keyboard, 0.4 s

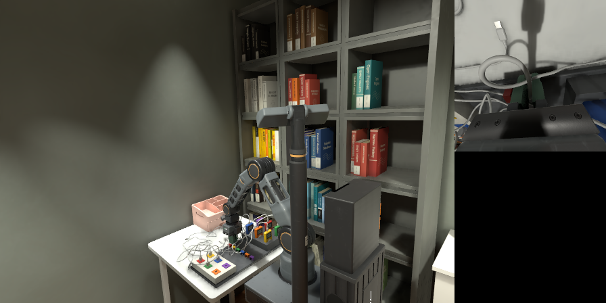R -13 730 1290, 0 100 0, 75 0 66, 10. Base. Camera 762, -1 18 98, 100 6 0

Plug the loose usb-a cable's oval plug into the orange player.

> a2 r26 w2 x9
